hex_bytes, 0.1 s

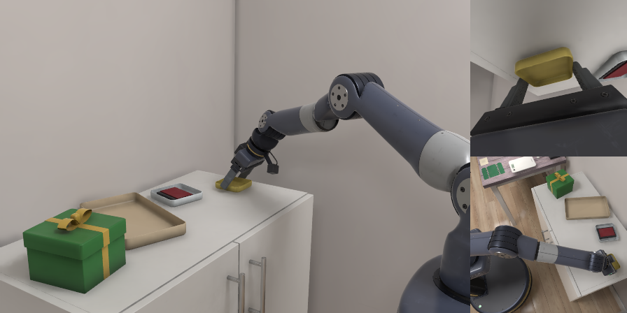R 1 468 1443, -48 82 31, -55 0 -84, 84. Camera 494, 0 26 96, 100 -1 0

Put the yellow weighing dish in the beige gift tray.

79284C77E800800800487
